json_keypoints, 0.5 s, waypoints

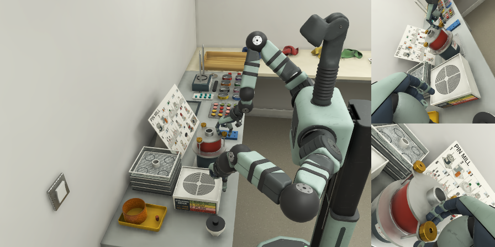R 413 -227 211, -1 -1 -100, 96 -28 -1, 35, tips 13 16 104, 20 63 106, 6 63 105, -9 34 55. L 389 198 293, 0 0 -100, -49 87 0, 41, tips 13 -2 104, 12 -76 106, 5 -37 63, -8 -34 56. Base. Camera 303 1049 1118, 19 -81 -55, -98 -20 -5
{"right": {"points": [414.3, -226.0, 330.7, 386.6, -219.8, 210.9, 439.4, -235.0, 210.5], "thumb": [12.6, 15.7, 104.1], "index": [19.9, 63.2, 105.6], "middle": [5.6, 63.2, 105.2], "ring": [-8.5, 33.6, 55.0]}, "left": {"points": [389.4, 198.0, 413.3, 374.3, 224.6, 293.3, 404.2, 171.1, 293.4], "thumb": [12.9, -2.4, 104.4], "index": [12.5, -75.8, 105.6], "middle": [5.1, -36.6, 62.5], "ring": [-8.4, -34.0, 55.5]}, "base": [0.0, 0.0, 0.000]}

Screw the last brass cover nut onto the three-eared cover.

{"right": {"points": [412.0, -226.8, 328.7, 385.6, -238.2, 209.0, 436.4, -217.4, 208.4], "thumb": [11.8, 15.7, 104.1], "index": [19.9, 62.7, 105.5], "middle": [5.6, 63.1, 105.2], "ring": [-8.5, 33.6, 55.1]}, "left": {"points": [389.7, 197.8, 413.3, 374.3, 224.1, 293.4, 404.3, 171.8, 293.2], "thumb": [12.6, -2.5, 104.0], "index": [12.6, -75.3, 105.6], "middle": [5.3, -36.7, 62.2], "ring": [-8.4, -34.0, 54.8]}, "base": [0.0, -0.1, 0.000]}
